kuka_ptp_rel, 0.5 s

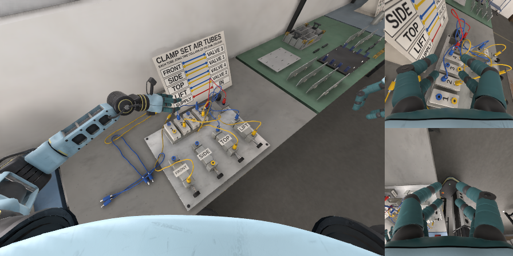R joints 103 75 -98 66 -83 101 -43, 444 -546 286, -8 12 -99, -83 -56 0, 25, tips 19 -20 131, 19 21 131, -19 20 131, -19 -21 131. L joints 31 46 -45 103 -110 38 -88, 558 93 174, 52 -66 -54, -61 -73 31, 41, tips 19 29 131, 19 -28 131, -19 -28 131, -19 28 131. Torso joints 809. Base. Head 2 57. Camera 123 1 655, 54 2 -84, 3 -100 0

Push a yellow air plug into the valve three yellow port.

R: PTP_REL {A1 0.12, A2 -0.07, A3 0.05, A4 -0.10, A5 -0.03, A6 0.18, A7 -0.02}
R: GRIP(24.6)
L: PTP_REL {A1 -4.51, A2 -0.68, A3 5.50, A4 -3.20, A5 -0.85, A6 -3.08, A7 -15.17}
L: GRIP(40.6)
SET_torso({t1 -1.3})
